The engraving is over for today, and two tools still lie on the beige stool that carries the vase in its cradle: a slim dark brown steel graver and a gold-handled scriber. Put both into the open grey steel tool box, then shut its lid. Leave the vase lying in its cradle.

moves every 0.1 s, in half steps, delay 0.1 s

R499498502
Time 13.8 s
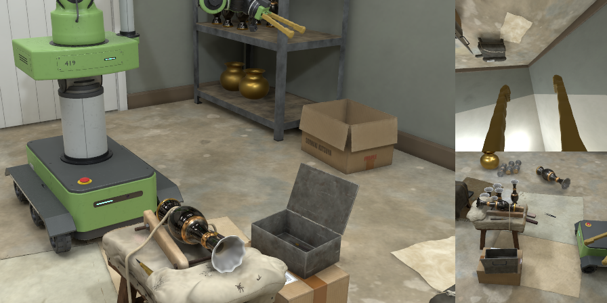C521 R563579754581540458546499589096e445444766

R499502502
R499510502e501512498
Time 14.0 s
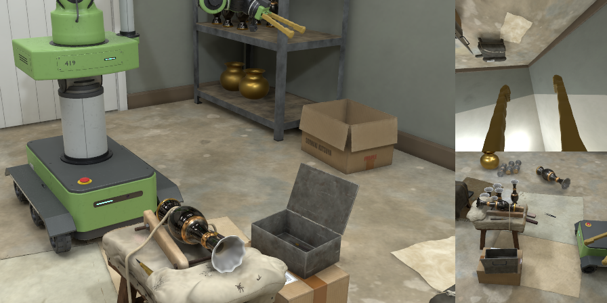C521 R563579754581540458546499589096e445444766

R499514502e500518497
R499508502
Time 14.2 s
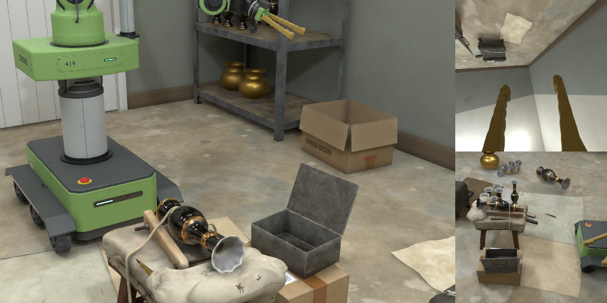C521 R563580754581540458546499589096e445445767

hold
hold
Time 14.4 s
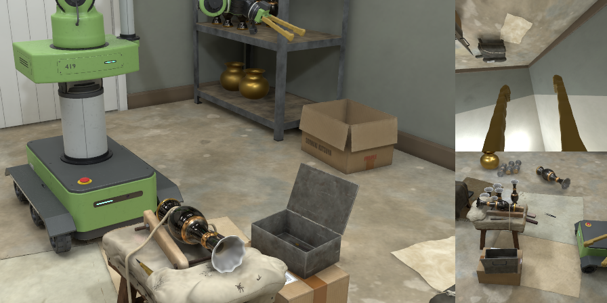C521 R563581754581540458546499589096e444446766

hold
hold
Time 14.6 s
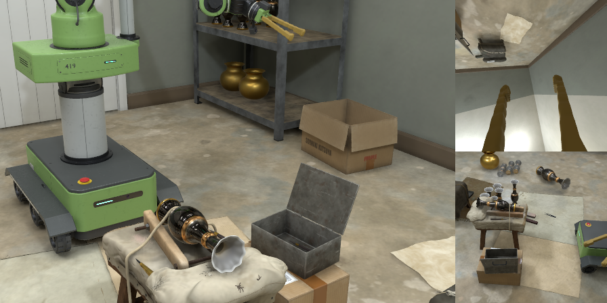C521 R563581754581540458546499589096e444446766

R493504478507506498500
R484510452515514495496
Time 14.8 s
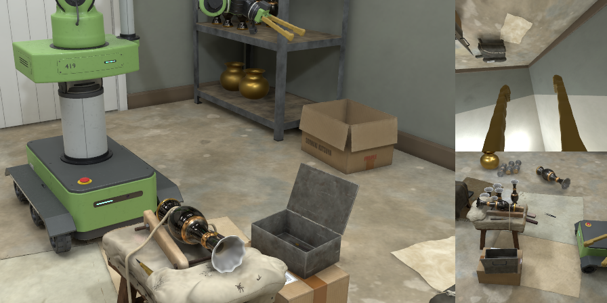C521 R563581754581540458546499589096e444446766

R473516424522520493500
R468520409526526491494
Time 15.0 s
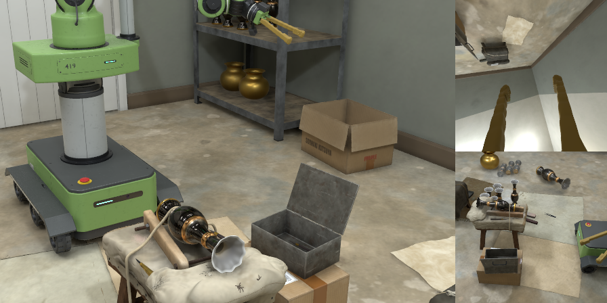C521 R562582749580541456550494586095e445446764

R466522399529528491500
R465524398530530489497
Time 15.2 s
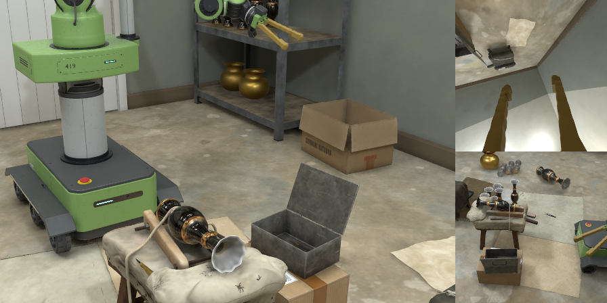C521 R558585736577544453559481578089e446446760

R462522398530530489500
R463522399529530491497
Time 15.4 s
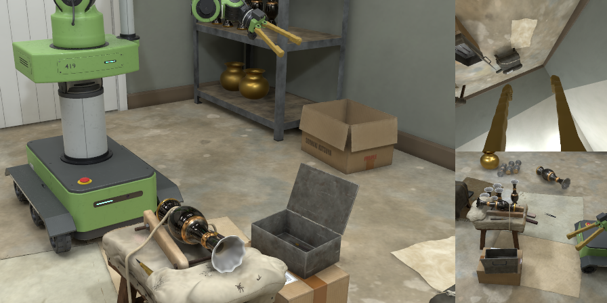C521 R554588725573546450566469568086e447446755

R463522399529530491500
R463522399529530488500
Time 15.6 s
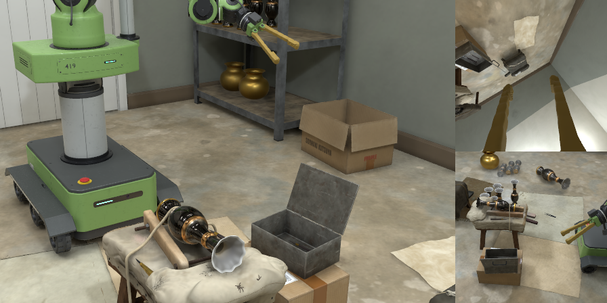C521 R550591713570549448572460557083e447446750

R462522401529530488500
R462522401528530490495
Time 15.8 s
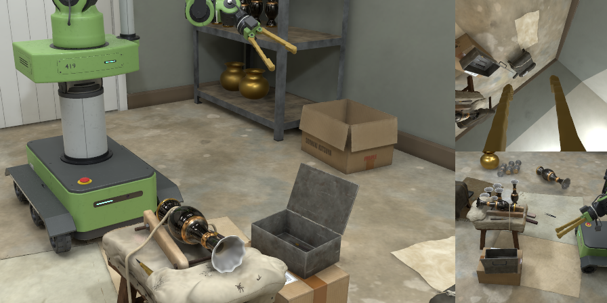C521 R547593705567552447574452547083e447447744

R462520401526530488500
R460520399526530485496
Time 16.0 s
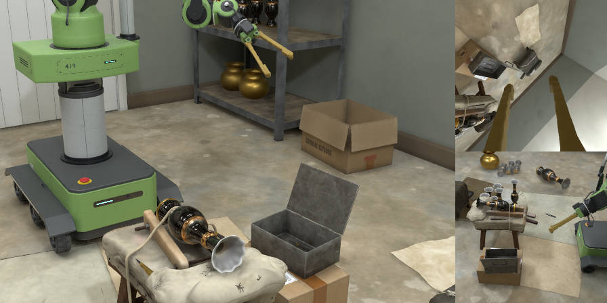C521 R542596691563555445577443530078e447447738

R459522401526530485500
R458522402526532485500
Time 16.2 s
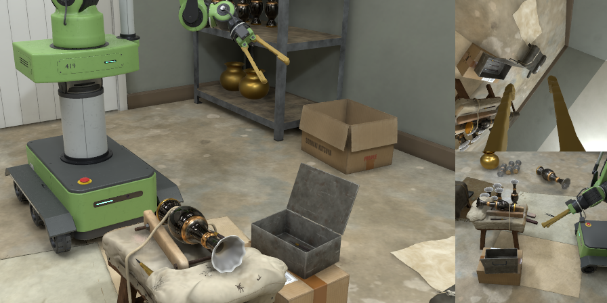C521 R538599680560558444575436515075e446447731

R456520404526532485500
R455518402524532484495
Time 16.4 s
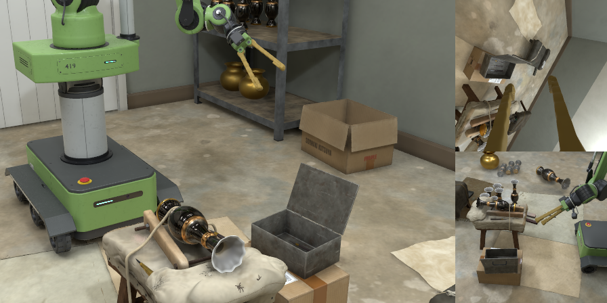C521 R534601669557560444573431500075e446448725

R453518401524532484500
R454520404524530484497
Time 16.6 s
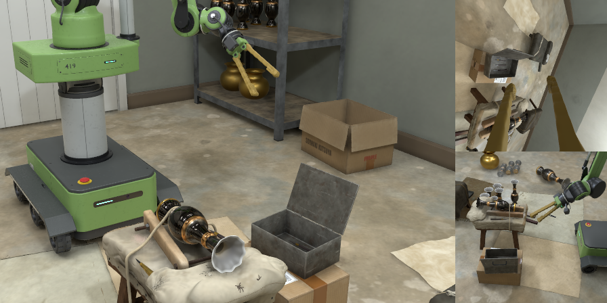C521 R529603658554562443567428485070e444449718

R452520405523530483500
R451518404521532482497
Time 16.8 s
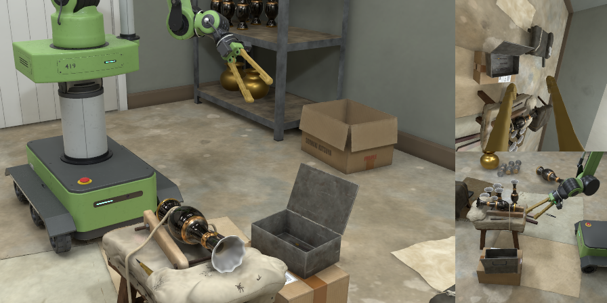C521 R525605650552564443562426474068e442450712

R447516406521532482500
R445518407521532482497
